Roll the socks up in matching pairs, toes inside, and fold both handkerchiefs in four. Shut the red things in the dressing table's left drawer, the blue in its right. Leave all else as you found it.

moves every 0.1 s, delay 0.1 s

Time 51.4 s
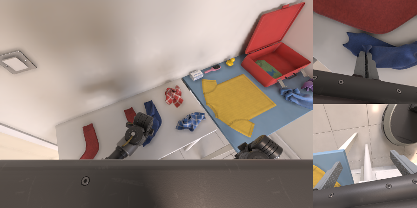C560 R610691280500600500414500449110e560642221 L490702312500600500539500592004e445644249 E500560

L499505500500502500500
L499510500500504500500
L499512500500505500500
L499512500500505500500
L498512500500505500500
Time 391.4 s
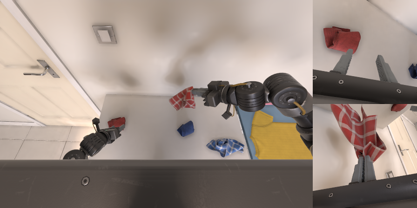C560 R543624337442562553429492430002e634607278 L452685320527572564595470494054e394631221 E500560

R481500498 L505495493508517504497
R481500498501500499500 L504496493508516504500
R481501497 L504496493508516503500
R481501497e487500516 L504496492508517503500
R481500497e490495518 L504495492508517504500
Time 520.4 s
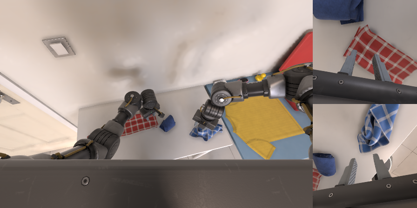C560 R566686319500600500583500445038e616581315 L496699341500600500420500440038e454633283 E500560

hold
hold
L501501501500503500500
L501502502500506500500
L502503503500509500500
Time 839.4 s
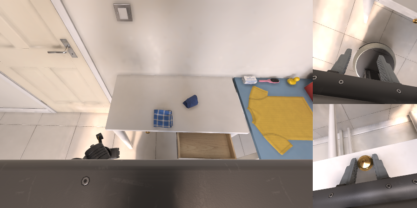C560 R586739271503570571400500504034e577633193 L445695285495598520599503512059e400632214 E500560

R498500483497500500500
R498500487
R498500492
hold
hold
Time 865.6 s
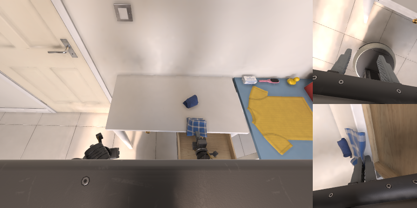C560 R571717322504541591498591459004e601639250 L445695286495598520599503512059e401632214 E500560

hold
R500504498
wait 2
R500504495497500501500
R500504492495500501500
R500505489493500501500
R500507488492500500500e512495503
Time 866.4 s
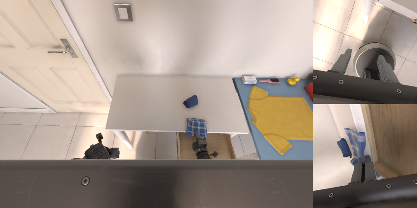C560 R571717320504543590498590457004e603638249 L445695286495598520599503512059e401632214 E500560

R500511490492500500500
R500513494493500500500
R500515494493500501500
R499515493492500501500
R500514493491500500500
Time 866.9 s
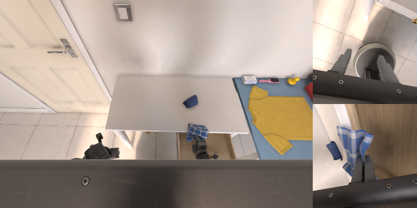C560 R570724316503555583497584445003e605637250 L445695285495598520599503512059e401632213 E500560

R500514493490500500500
R500514493490500501500
R499513493490500501500
R499513492490500500500
R500513492489500500500
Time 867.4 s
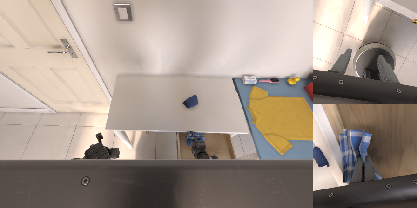C560 R570731312503569573496573432003e608635251 L445695285495598520599503512059e401632213 E500560

R500513492489499501500
R500511492489499501500
R500509493490500500500
R500506495493500500500
R499503497496500500500
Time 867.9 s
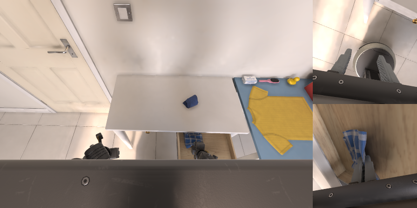C560 R570737308502581559496559419003e611634254 L445695285495598520599503512059e401632213 E500560

hold
hold
hold
R500503499499500500500
R500505498497500500500
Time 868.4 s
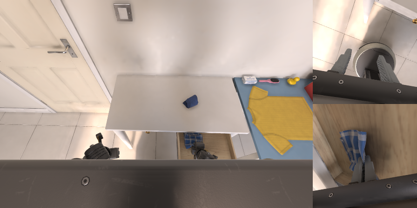C560 R570738307502582557496557418003e611634254 L445695285495598520599503512059e401632213 E500560

R500506497496500500500
R500505497496500500500
R499505497496500501500
R500505498496500501500
R500504499497500500500
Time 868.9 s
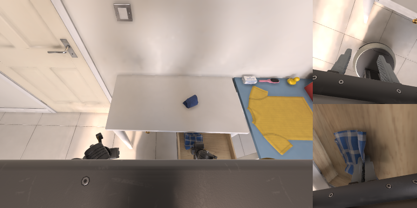C560 R570741306502586551496551414003e611634255 L445695285495598520599503512059e401632213 E500560

R500502499
hold
hold
R500500499499500500510
R500500498498500500512
R500499498498499500500
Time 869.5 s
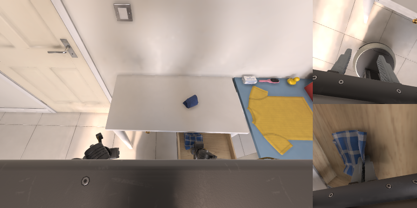C560 R570741305502587549496549413015e611633255 L445695285495598520599503512059e401632213 E500560

R500498499498499500507
R500498498498500500500
R501499498498500500500
hold
hold
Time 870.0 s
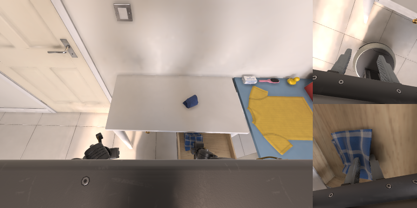C560 R570740305502588547497547412022e612633255 L445695285495598520599503512059e401632213 E500560

hold
R499500496497500500500
R499500492494501500500e505496504
R499499488490501501500
R499497485488500501500
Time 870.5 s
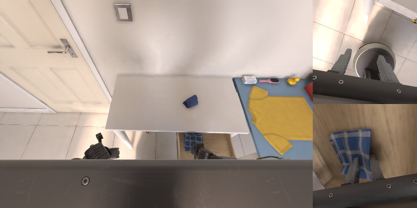C560 R570740302502591541496541409022e614631256 L445695285495598520599503512059e401632213 E500560

R499493486489500500500
R500490487491500500505
R500488492493499500500
R500488497495499500508
R500488500497499500500
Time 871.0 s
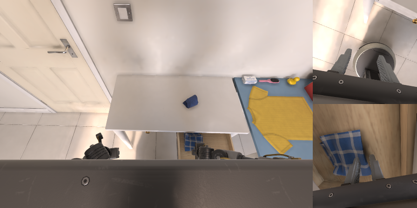C560 R569735296501597526496526403030e619628257 L445695286495598520599503512059e401632213 E500560

R500488500498498500504
R501487500498498500500
R502486500498498499503
R502486501499498499500
R502487502499498500504
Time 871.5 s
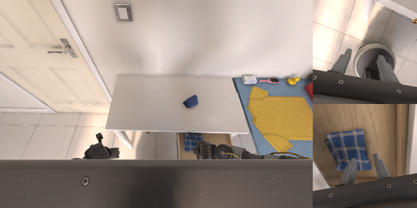C560 R570728296501597522500522403037e623626257 L445695285495598520599503512059e401632213 E500560

R502487502498498500500
R502485502498498500504
R503485503498498500500
R504485503498498500503
R504484504498498499500
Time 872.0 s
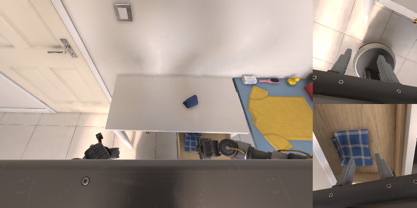C560 R571721298501598519503519402048e627623258 L445695285495598520599503512059e401632213 E500560

R503485505
R503487505499499500500
R503490504499499500500
hold
R500499501499500500503
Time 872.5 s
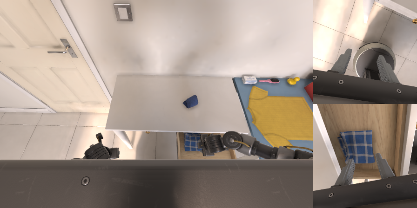C560 R573714300501598518506517402048e629621260 L445695285495598520599503512059e401632213 E500560

R500500500
R500500500500500500500
hold
hold
hold
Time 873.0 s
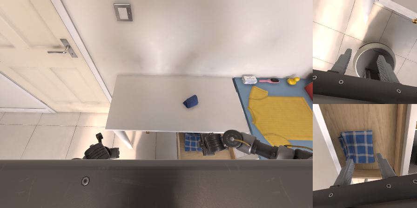C560 R573714300501599517506517402051e628621260 L445695285495598520599503512059e401632213 E500560

R499491505499498500503
R499481512498496499512
R498471520497494499500
R498466526496492499509e493492534
R499466531496492499500e491488541
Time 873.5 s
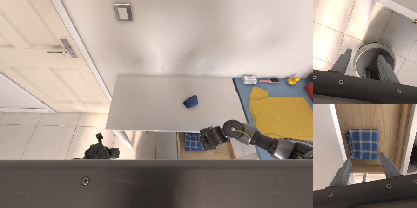C560 R572703307500599514514513402072e627619269 L445695286495598520599503512059e401632214 E500560

R498469534496492499506e491481548
R498473536496493499500e492473553
R498475539496493499507e492467554
R498477541496494499500e490465551
R497479543496494500506e487463547
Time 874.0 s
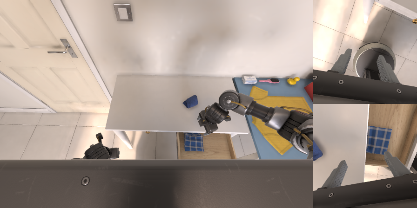C560 R571689326500600507527507404085e623605294 L445695285495598520599503512059e401632213 E500560

R497481545496494500500e484462544
R497482545497494500507e481464540
R497484546497494500500e477472533
R497486546497494500505
R496488545498494500500
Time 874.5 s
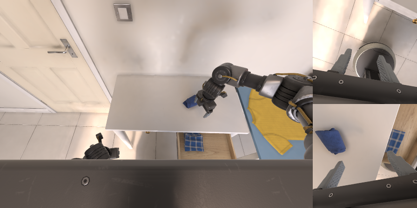C560 R570680351500600501538501407103e613589314 L445695285495598520599503512059e401632213 E500560

R496489545499495499505
R497490546500495499500
R497492545501496500500
R497495537501497500500
R498496528
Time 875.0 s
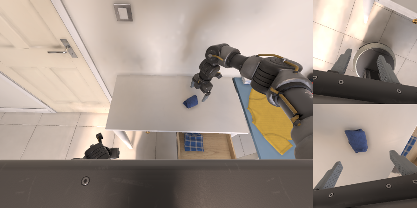C560 R568676374500600500545500411108e593582324 L445695285495598520599503512059e401632213 E500560

R499498515501499500500
hold
hold
hold
hold
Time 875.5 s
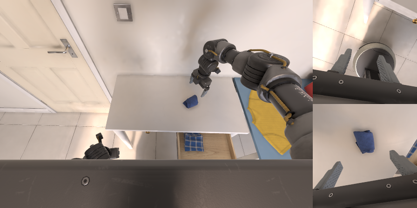C560 R568675378500600500546500411108e588581326 L445695285495598520599503512059e401632214 E500560

hold
R499502500 L500502500e500502500
R500508500e497507501 L500508500e500508500
R500516500e497515501 L500516500e499515501
R500523500e496521500 L500523500e495519504
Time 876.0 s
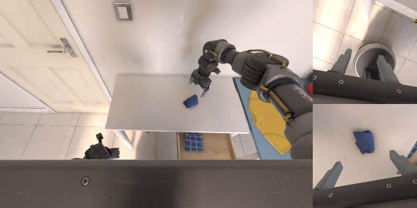C560 R568676378500600500546500411108e588582326 L445695286495598520599503512059e401632214 E500560

R500525500e497523500 L500525500e494520505
R500522500e498521500 L500522500e497520503
R500520500e499520500 L500520500e500520500
R501518500500500500500e499519500 L500518500e501520498
R501519500e500519501 L501519499e501520498
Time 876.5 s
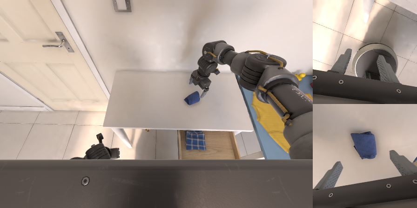C560 R568677377500600500546500411108e587582326 L445696286495598520599503512059e399632215 E500560

R500516500e503518501 L501516499e505522495
R500509500e504512501 L500509500e508517493
Le505508495
hold
hold
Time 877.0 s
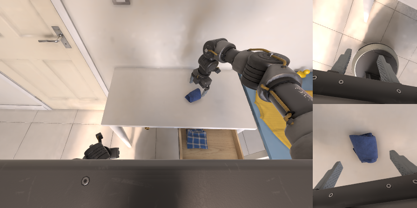C560 R568675378500600500546500411108e588581326 L445694285495598520599503512059e401632213 E500560

hold
R498506499
R497511498500499500500
R496517498500498499500
R496521498500498499496
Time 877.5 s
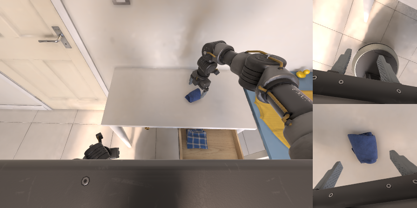C560 R567679377500600500547500412108e585583326 L445694286495598520599503512059e401632213 E500560

R495524498500498500500
R497525498
R498525498500499500500
R498525498
R498520500501500500500
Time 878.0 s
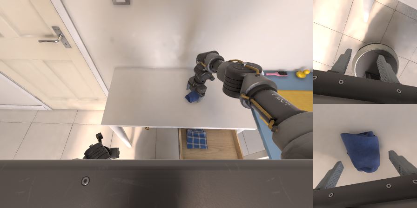C560 R565693376500600499549500413104e569591324 L445694285495598520599503512059e401632213 E500560

R498513501
R500506501
hold
hold
hold
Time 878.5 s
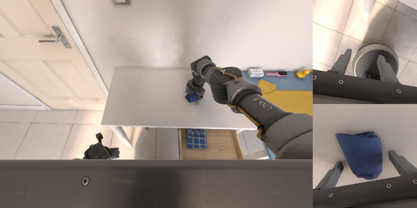C560 R565696376500600500549500413104e564594322 L445694286495598520599503512059e401632213 E500560

hold
hold
R500499500
R500498500
hold
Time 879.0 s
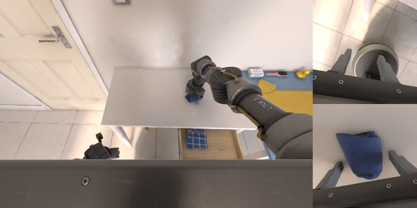C560 R565695376500600500549500413104e564594323 L445694286495598520599503512059e401632213 E500560

hold
hold
hold
R501502500
R501503500
R500503500
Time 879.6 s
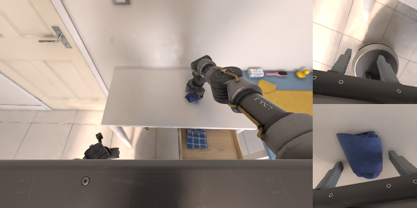C560 R565696376500600500549500413104e564594322 L445694286495598520599503512059e401632213 E500560

R499503500
R499503500
R500503500
R501503500
R500503500
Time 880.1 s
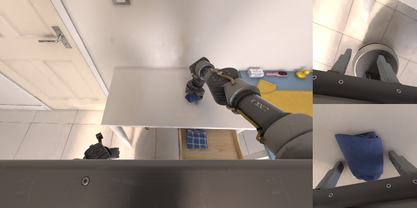C560 R565697376500600500549500413104e564595322 L445694286495598520599503512059e401632213 E500560

R500503499
R500500500
hold
hold
hold
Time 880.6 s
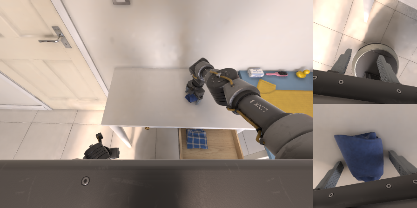C560 R565697376500600500549500413104e564595322 L445694285495598520599503512059e401632213 E500560

hold
hold
R499500499500500500495
hold
hold
hold
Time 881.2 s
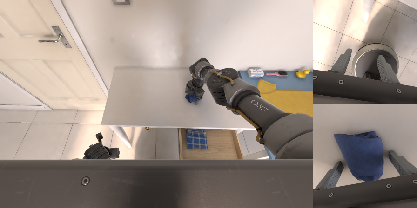C560 R565698376500600500549500413099e564595322 L445694286495598520599503512059e401632213 E500560

R501500500500500500489
hold
Re504498502
R500500500
hold
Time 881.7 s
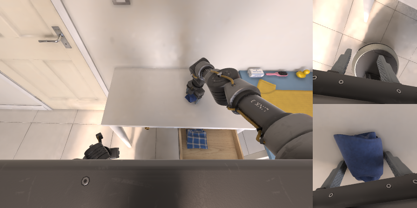C560 R565697376500600500549500413088e565595322 L445694286495598520599503512059e401632213 E500560

R500500500500500500490
hold
R500500500500500500490
hold
hold
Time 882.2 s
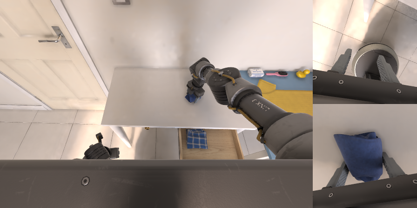C560 R565697376500600500549500413068e565595322 L445694285495598520599503512059e401632213 E500560

hold
R500500500500500500490
hold
hold
R500500500500500500497
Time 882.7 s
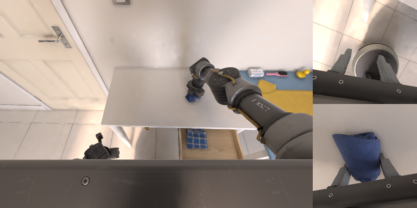C560 R565697376500600500549500413055e565595322 L445694286495598520599503512059e401632213 E500560

hold
hold
R500500500500500500492
hold
hold
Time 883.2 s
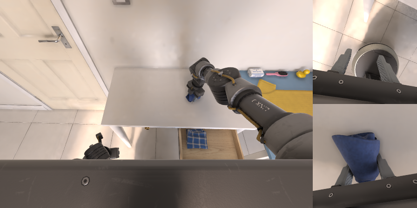C560 R565697376500600500549500413047e565595322 L445694286495598520599503512059e401632213 E500560

R500500500500500500495
hold
R500500500500500500497
hold
hold
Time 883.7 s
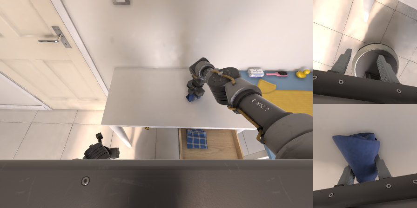C560 R565697376500600500549500413040e565595322 L445694286495598520599503512059e401632213 E500560

hold
R501500500500500500497
R501499500500500500496
hold
R501500500500500500497
hold
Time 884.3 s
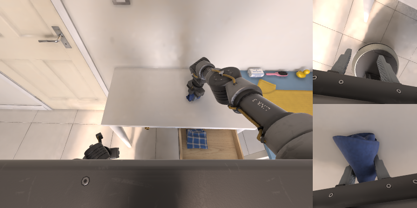C560 R565697376500600500549500413034e565595322 L445694286495598520599503512059e401632213 E500560

R500500500500500500497
hold
R500500500500500500497
hold
R500500500500500500497
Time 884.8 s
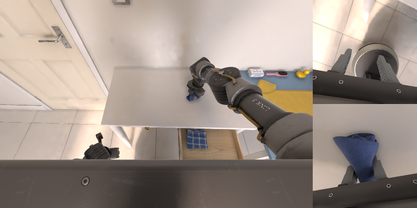C560 R566697376500600500549500413030e565595322 L445694286495598520599503512059e401632213 E500560

hold
R500500500500500500497
hold
R500500500500500500497
hold
R500500500500500500497
hold
R500501500500500500497
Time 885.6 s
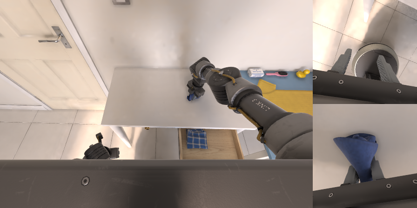C560 R566697376500600500549500413023e565594322 L445694286495598520599503512059e401632213 E500560

hold
hold
R500497499
R500495499e505495503
R501492499500501500500e509494503
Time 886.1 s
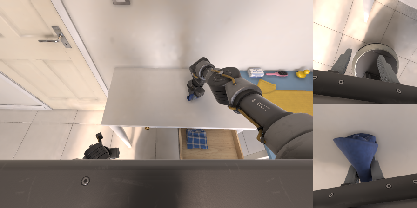C560 R566696376500600500549500413022e566594323 L445694285495598520599503512059e401632213 E500560

R501489497e517494503
R502487496499500500497e528494503
R502486497e531494501
R501485499e527494500
R501485499
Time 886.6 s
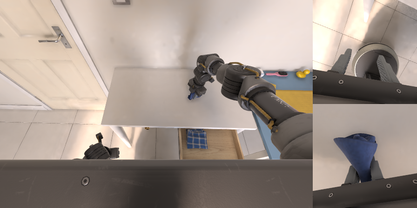C560 R566690375501600500549499413021e579590324 L445694286495598520599503512059e401632213 E500560

R500489498500500500500
R500492499
hold
hold
R500500499
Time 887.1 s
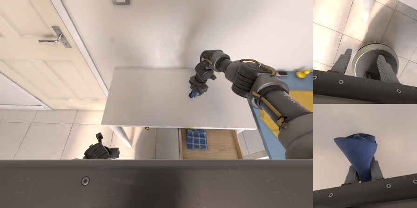C560 R567686375501600500549500413021e584589324 L445694286495598520599503512059e401632213 E500560

hold
hold
hold
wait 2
R501500499
R505498495500501500500
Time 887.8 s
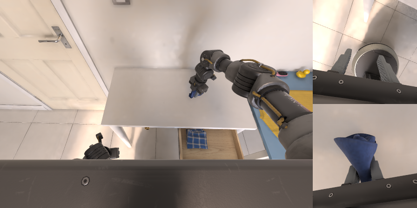C560 R567686374501600500549499413021e585589324 L445694285495598520599503512059e401632213 E500560

R511497489500503500500
R518496482500505501500
R523495476500506501500
R525495474500506500500
R523496473500506500500
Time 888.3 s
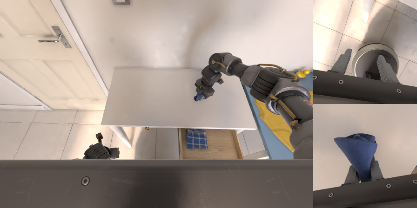C560 R576684364501600500542500409021e604591317 L445694286495598520599503512059e401632213 E500560

R522496473500507501500
R521497472499507501500
R520498472499507500500
R520499472500506500500
R519499472500506500500
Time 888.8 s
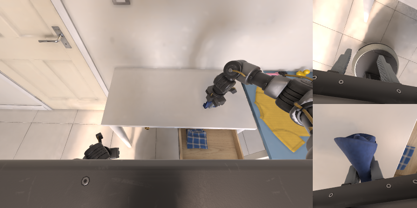C560 R587682350500600500530500405021e622592306 L445694285495598520599503512059e401632213 E500560

R518499471500507500500
R516500471499507501500
R515500471499506501500
R514500470500506500500
R513501468500506500500
